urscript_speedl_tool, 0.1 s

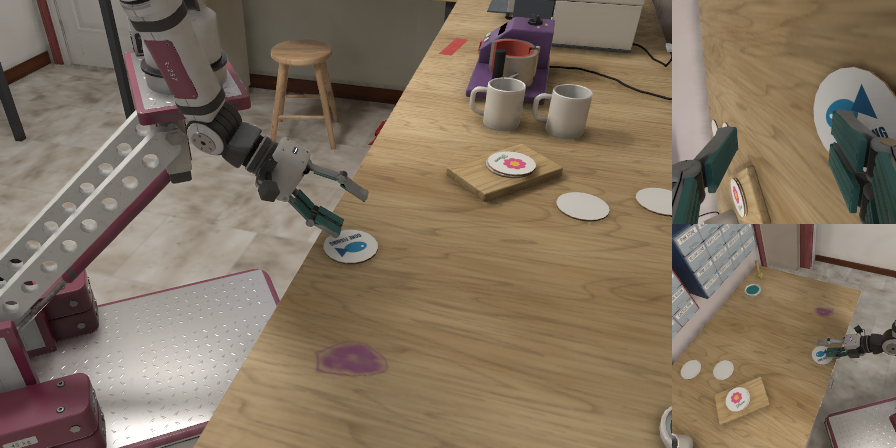R 6 553 828, 83 54 -14, -53 84 10, 68. Camera 630, -1 58 82, 100 2 0

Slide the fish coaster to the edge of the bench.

speedl(in_tool([0.002, -0.016, 0.047, 0.00, 0.00, 0.00]), a=5)
rq_move(111)
